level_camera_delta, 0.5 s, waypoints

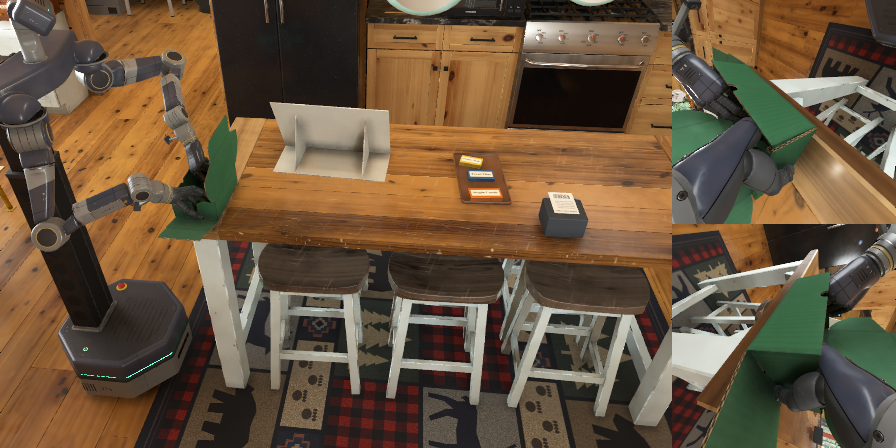R -468 1153 1509, 66 74 -16, 20 3 98, 20, tips 17 40 124, 18 52 119, 4 98 125, -15 97 122, -27 97 106. L -461 1138 1728, 66 72 19, 12 -35 93, 16, tips 15 -35 122, 23 -67 124, 6 -64 122, -10 -43 59, -22 -41 53. Base. Camera 1170, -1 62 78, 100 2 0

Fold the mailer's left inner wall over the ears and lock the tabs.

R500502501500500500485t503519492i502486493m500500500r500500500l500502499 L501500501500500500520t500514502i501496501m500494503r500502505l500501505 B500500500
